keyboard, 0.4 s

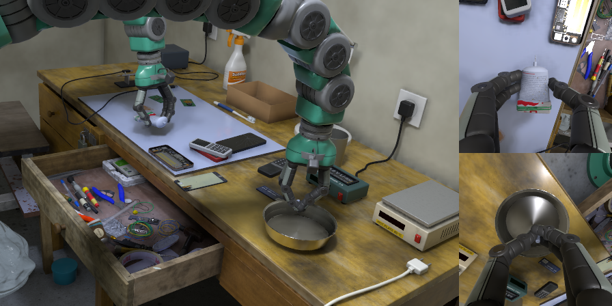R 200 512 901, -1 100 0, -100 -1 5, 0, tips 0 -5 145, 12 1 144, -12 11 147. L -132 534 1311, 18 98 -8, -69 6 -72, 39, tips 0 27 145, 12 -27 146, -12 -31 146. Camera 705, 5 42 91, 99 -12 0

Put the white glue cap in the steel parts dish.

R> f2 L> d1 x15
